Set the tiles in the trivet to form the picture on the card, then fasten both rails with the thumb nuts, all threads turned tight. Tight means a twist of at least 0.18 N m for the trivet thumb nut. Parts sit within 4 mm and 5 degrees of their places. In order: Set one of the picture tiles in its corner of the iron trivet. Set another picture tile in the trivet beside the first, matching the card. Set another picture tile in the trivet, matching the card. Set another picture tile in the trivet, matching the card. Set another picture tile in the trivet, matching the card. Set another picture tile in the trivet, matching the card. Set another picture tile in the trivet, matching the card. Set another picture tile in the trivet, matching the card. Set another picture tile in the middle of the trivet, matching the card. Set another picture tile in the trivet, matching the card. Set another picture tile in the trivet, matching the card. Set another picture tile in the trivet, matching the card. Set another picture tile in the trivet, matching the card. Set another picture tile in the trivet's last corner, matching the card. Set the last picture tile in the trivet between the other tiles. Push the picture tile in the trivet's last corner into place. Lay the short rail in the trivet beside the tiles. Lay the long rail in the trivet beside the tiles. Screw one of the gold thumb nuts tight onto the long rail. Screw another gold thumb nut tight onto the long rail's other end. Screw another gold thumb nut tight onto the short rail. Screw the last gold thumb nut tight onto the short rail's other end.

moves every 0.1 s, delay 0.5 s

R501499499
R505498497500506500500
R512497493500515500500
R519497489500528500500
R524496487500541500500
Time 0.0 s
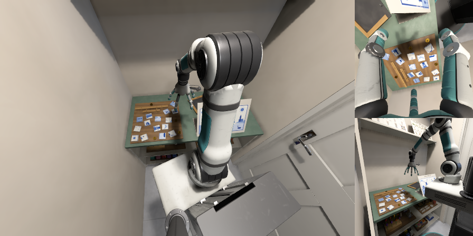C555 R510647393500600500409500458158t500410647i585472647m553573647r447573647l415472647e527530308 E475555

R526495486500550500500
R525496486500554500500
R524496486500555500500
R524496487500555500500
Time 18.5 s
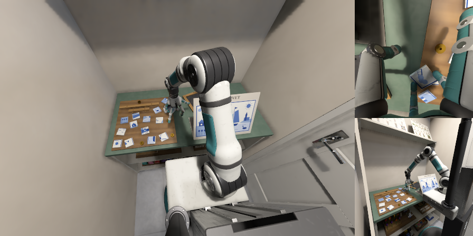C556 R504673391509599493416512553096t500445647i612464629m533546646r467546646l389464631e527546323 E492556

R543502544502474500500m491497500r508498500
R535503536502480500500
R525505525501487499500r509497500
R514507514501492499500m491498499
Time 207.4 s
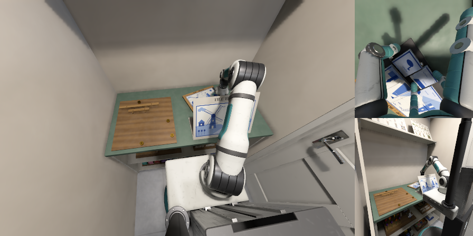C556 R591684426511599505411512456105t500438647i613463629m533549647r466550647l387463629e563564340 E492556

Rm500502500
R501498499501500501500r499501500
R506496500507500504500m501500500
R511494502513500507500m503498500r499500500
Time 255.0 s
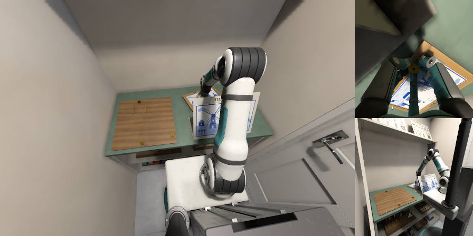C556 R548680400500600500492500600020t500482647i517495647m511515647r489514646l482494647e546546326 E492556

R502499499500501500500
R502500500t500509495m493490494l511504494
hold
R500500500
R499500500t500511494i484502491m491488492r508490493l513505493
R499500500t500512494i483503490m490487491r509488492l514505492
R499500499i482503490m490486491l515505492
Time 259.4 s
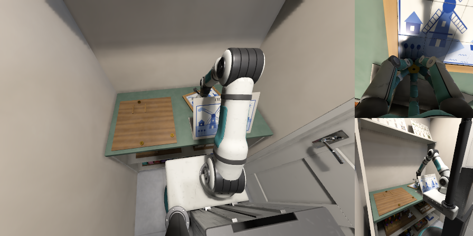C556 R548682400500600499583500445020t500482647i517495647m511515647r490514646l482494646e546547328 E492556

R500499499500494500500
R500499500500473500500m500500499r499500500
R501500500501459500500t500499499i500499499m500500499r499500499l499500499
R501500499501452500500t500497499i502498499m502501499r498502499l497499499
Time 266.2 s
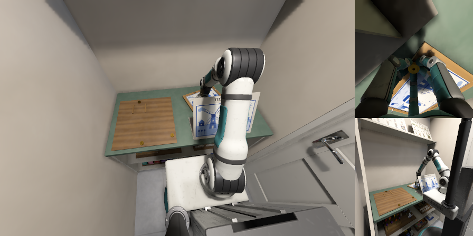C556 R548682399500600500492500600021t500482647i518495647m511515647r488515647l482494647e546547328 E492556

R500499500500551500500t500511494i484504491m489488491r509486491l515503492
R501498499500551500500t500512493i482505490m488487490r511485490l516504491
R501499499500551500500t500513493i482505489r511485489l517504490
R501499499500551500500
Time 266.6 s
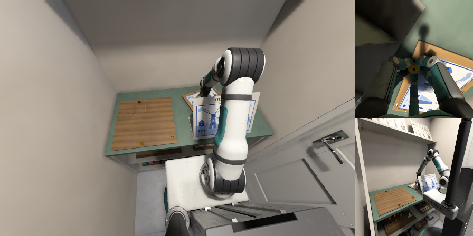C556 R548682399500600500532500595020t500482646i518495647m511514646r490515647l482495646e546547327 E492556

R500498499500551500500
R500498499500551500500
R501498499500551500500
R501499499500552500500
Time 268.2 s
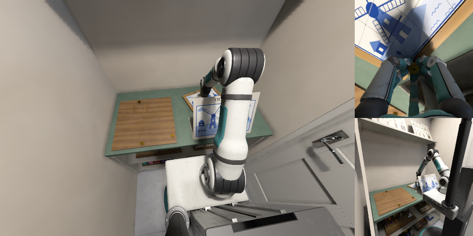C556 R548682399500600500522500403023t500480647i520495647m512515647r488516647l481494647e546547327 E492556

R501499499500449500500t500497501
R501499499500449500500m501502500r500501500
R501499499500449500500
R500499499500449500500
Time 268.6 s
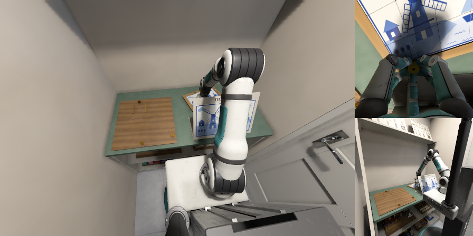C556 R548682400500600500579500439028t500477646i521494646m513518646r487517646l478494646e546547327 E492556

R500499499500449500500
R500500499500449500500
R501499499500449500500
R501499500500448500500t500503499i499501500m499499500r501499500l501500500
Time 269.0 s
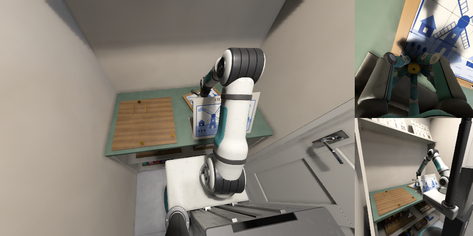C556 R548682400500600500599500511035t500474647i524492646m515520647r485521646l476492646e546547327 E492556

R501499500500448500500t500506499i496502500m497496500r502497500l504501500
R500499499500452500500t500505500
R500499499500465500500t500504500i496501500m497496500r503496500l504501500
R501499499500479500500t500500501i496501500m497496500r503496500l505501500
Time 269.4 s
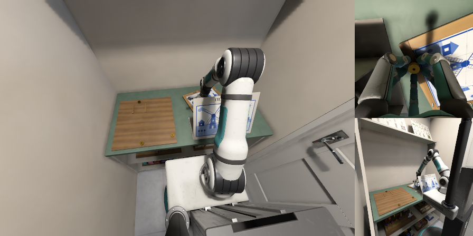C556 R548682399500600500563500578035t500474647i524492646m515521647r485520646l476492646e546547327 E492556

R501500499500491500500t500499500i496501500m497496500l504501500
Ri496501500m500499500r503496500l505502500
Rt500502499i499500499m499497498r501499499l502501499
R501500499500500500500t500507497i492502496m494492495r505494496l508503496
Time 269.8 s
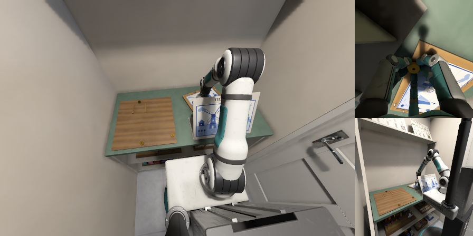C556 R548682400500600500500500600027t500479647i521494646m512517647r487518646l479493646e546547327 E492556

Rt500512494i486505491m490486491r509488491l514505491
R500499499500503500500t500509496i487504493m491488493r507490493l512505493
R500499499500515500500
R500499499500529500500m492488493
R500499499500541500500
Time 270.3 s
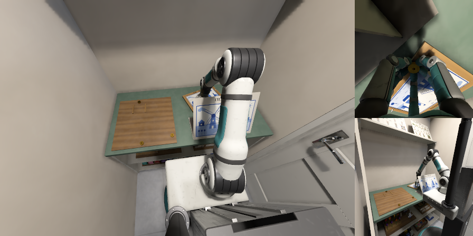C556 R548682400500600500492500600024t500479647i519494647m512516647r489515647l482494647e546547328 E492556

R500499499500548500500t500509495m491487492r507489493l512505493
R500499499500551500500t500510495i486505492m490486491r508488492l514505492
R500499499500551500500t500511494i484506491m489485489r509486491l516506491
R500499499501551500500t500512494i483506490m488484489l516506490
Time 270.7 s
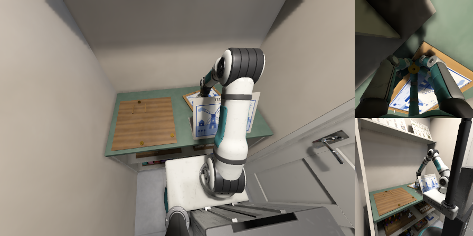C556 R548682400500600500508500600021t500481646i518494646m511515647r490515646l483494646e546547328 E492556

R500499499501552500500
R500499499500552501500i484505491
R500499499500551501500
R500499499500551500500
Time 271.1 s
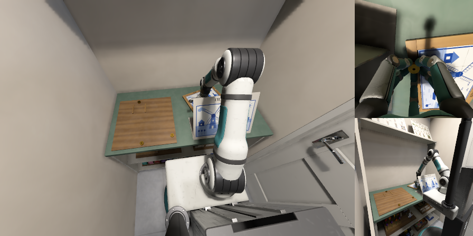C556 R548682400500600500572500570021t500481646i517494646m511515647r490515646l483494646e546547328 E492556

R500499499500551500500
R500499499500551500500
R500499499500551500500
R500499500500551500500
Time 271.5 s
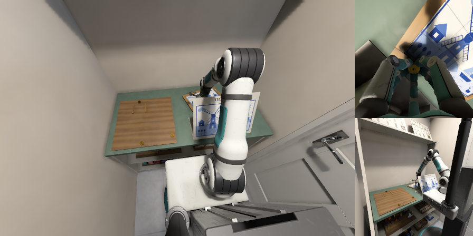C556 R548682399500600500600500499021t500482646i517495646m510516647r490514646l483494646e546547328 E492556

R501499500500549500500t500509495i487504493m492487492r507489493l512505493
R501499499500536500500t500503499i496501498m497495498r502496498l504502498
R500499499500518500500t500499500i501500500m500501500r500501500l499500500
R500499499500494500500m500501500
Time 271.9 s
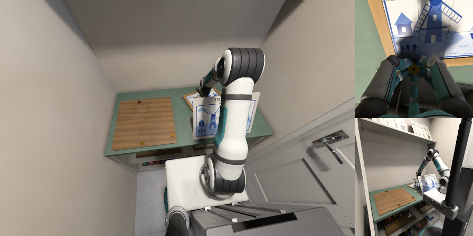C556 R548682399500600500571500430020t500482646i517495646m510515647r490514646l483494646e546547327 E492556

R501499499500473500500t500499500r499501500
R501499499500459500500i500500499m500500499l499500500
R501499499500452500500t500497499i502498499m502502499r498502499l497500499
R500499499500449501500t500496499i504498499m503503499r498504499l496499499
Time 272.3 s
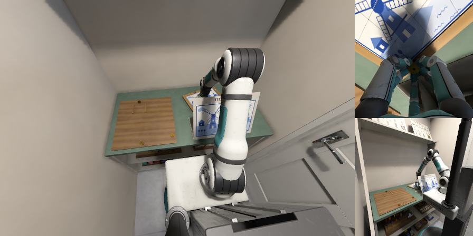C556 R548682400500600500518500402022t500481646i518494646m511516647r490515646l482494646e546547328 E492556

R500499499500449501500t500497500i504497500
R501499500501449500500i503499501m502502501r498503501
R501499500501449500500t500499501l498500501
R500499499500449500500
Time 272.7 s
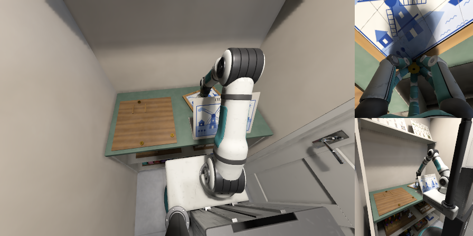C556 R548682399500600500558500419025t500480646i520495646m511517647r488516646l481493647e546547328 E492556

R501499499500449500500t500499500
R501499499500449500500t500499500
R501499499500449500500
R500499499500448500500
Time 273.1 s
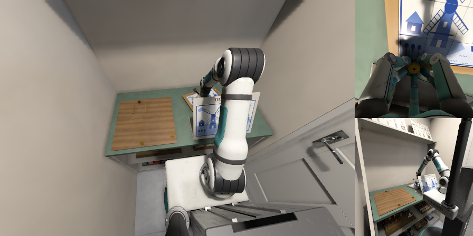C556 R548682400500600500598500483033t500476646i524492646m514520646r486520646l477492646e546547327 E492556

R500499499500448500500t500501500i499500500m499498499r500499500l501500500
R500499500500449500500t500505500i496501500m497495499r502496500l504501500
R501499500500452500500m497495500
R501500499500465500500t500505500i496501500r503496500l505501500
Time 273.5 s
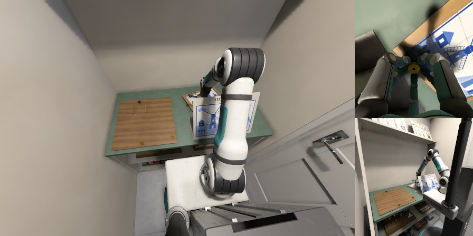C556 R548682399500600500583500556034t500475646i524492646m514521647r486520646l476492646e546547327 E492556

R501500499500479500500t500505500i495501500m497496500r503496500l505502500
R500499499500491500500t500505500i495501500m497496500r503496500l505502500
Rt500499500i495502500m500499500r500501500l505502500
Rt500503498i497501498m497496498r503496498l504501498
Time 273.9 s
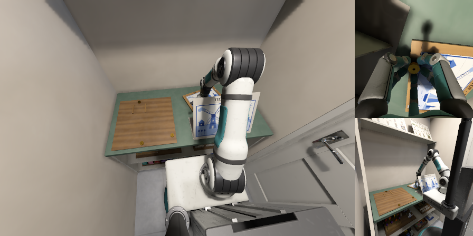C556 R548682400500600500520500598029t500477647i522493647m513518646r486519646l478493647e546547328 E492556

Rt500509495i491503494m493490493r508490493l511503493
Rt500514493i485505490m489484489r512485490l517505489
Rt500514493i483506490m489483489r512484489l518506489
R501499499500508500500
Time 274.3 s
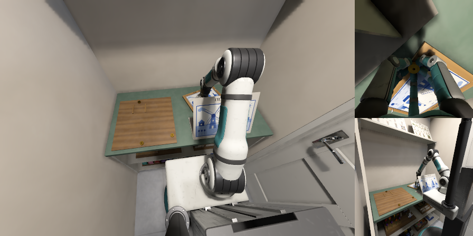C556 R548682400500600500492500600023t500481648i518494647m511516648r488516648l481494647e546547328 E492556

R501498499500522500500
R501498499500535500500i485507491
R501498499501545500500m488485489r510484490l517504490
R501498499501550500500
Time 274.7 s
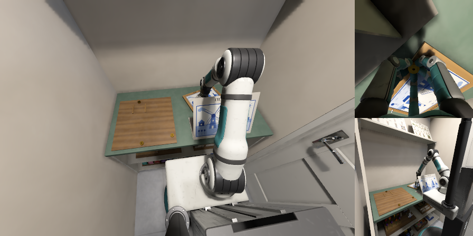C556 R548682399500600500492500600021t500482646i517494646m510515647r489515646l483494646e546547328 E492556

R501499499500551500500
R501499499500551501500
R501498499500551501500i485508491r509483490
R501498499500552500500
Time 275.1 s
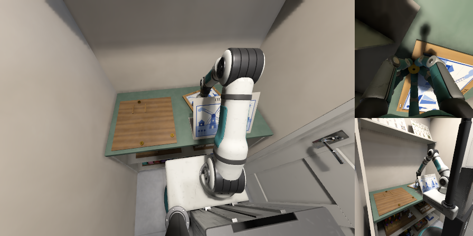C556 R548682399500600500540500592021t500482646i517493646m511514647r490516646l483495646e546547327 E492556

R500499499500552500500
R500499499500551500500
R501499499500551500500
R501499499500551500500
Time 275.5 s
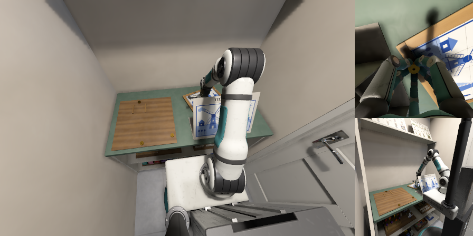C556 R548682399499600500593500538021t500482646i517494646m510514647r489516646l483495646e546547327 E492556

R501499499500551500500
R500499499500551500500
R500499499500551500500
R500499499500543500500t500507497i492504496m494492495r505491495l509502495
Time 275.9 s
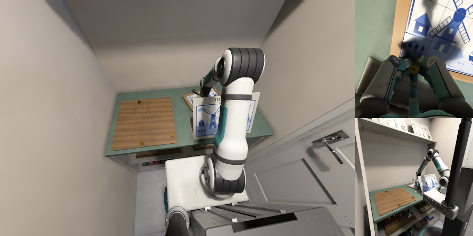C556 R548682400500600500593500462021t500482647i517494646m510515647r489515647l483495646e546547327 E492556

R500499499500528500500t500499500i499500500m500499500r500499500l500500501
R500498499500506500500i501500500m500501500r500501500l499500500
R501499499500483500500m500501500r500501500
R501499499500465500500t500500499i501500499m500501499r500500499l500500499
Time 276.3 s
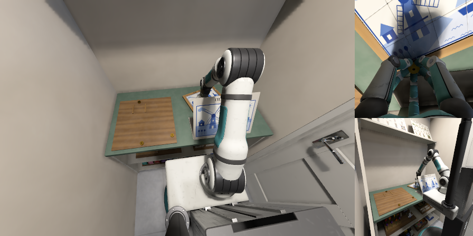C556 R548682400500600500540500408021t500482646i517494646m510515647r489515647l483495646e546547328 E492556

R500499499500455500500t500499499r499501499l499500499
R500499499500450500500t500495499i504498499m504504499r497504499l496499499
R501499499500449500500t500494500i505498500m505505499r497504500l494498499
R501499500500449501500t500496500i506498500l495498500
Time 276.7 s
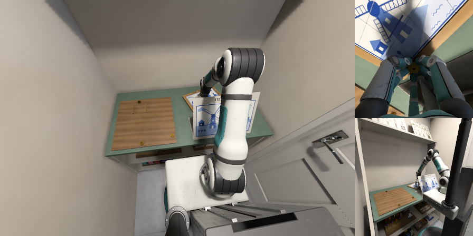C556 R548682400500600500528500404024t500480647i519493647m511516647r488517647l481494647e546547328 E492556

R500499500500449501500i503500501m502502501l497499501
R500499499501449500500m500500501
R501499499501449500500
R501499499500449500500l501500500
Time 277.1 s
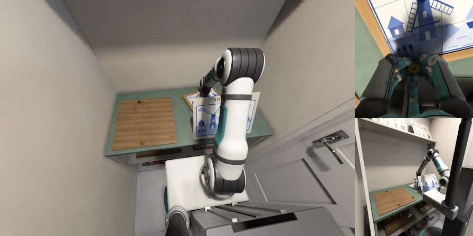C556 R548682399500600500585500447032t500476646i521492646m513519646r486519646l478493646e546547328 E492556

R501499499500449500500
R500499499500448500500
R500499499500448500500
R501499500500449500500t500503500i497501500m498497500r502498500l503501500
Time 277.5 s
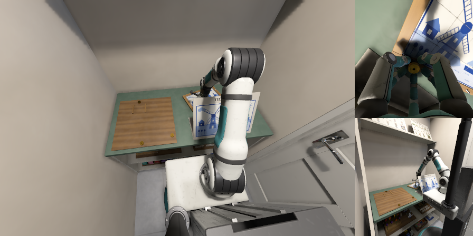C556 R548682400500600500598500521035t500474646i525492647m515521647r485520646l475492647e546547327 E492556

R501499500500449500500t500504500i495501500m497495500r503496500l504502500
R501500499500457500500l505502500
R500500499500472500500t500504501i495502500m497495500r503496500l505502500
R500499499500486500500t500504501i495502500m496495500r503496500l505501500
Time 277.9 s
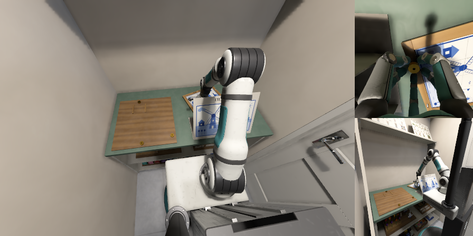C556 R548682399500600500555500584035t500474646i525492647m515521647r485520646l476492647e546547327 E492556

Rt500505500i495502500m496495500r503496500l503501500
Rt500506499i499500499m499499499r500500499l500500499
Rt500505497i492502496m495493495r504494496l508503496
Rt500509495i486504492m491487491r509488492l515505492
